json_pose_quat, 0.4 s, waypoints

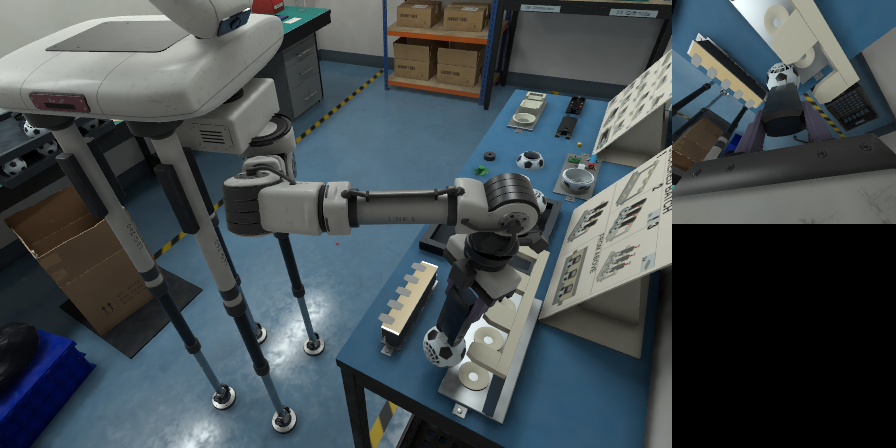R 706 -257 1051, -16 2 -99, 70 -70 -12, 49. Base. Camera 689 -716 1631, -29 69 -66, 95 31 -10
{"arm": {"position": [0.706, -0.257, 1.051], "rotation": [0.038, -0.920, -0.384, 0.071], "gripper": 0.049}, "base": [0.000, 0.000, 0.000]}

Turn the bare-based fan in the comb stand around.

{"arm": {"position": [0.705, -0.257, 1.051], "rotation": [0.025, -0.987, -0.123, 0.103], "gripper": 0.035}}
